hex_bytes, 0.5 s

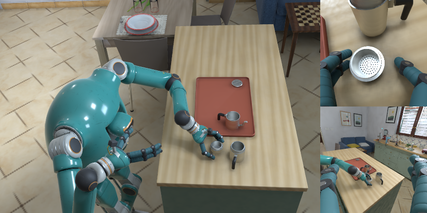R -145 962 809, 72 7 69, 69 -14 -71, 126, tips 0 -75 146, 12 74 147, -12 74 147. L 143 1392 1093, 65 73 -22, -46 14 -88, 79, tips 0 48 145, 12 -47 147, -12 -49 147. Base. Camera 1415, -6 70 71, 100 9 0

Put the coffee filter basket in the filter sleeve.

8008008008008008000008008008008008008008008008008447807867C07687B96308007D680080080080080080480C800800800
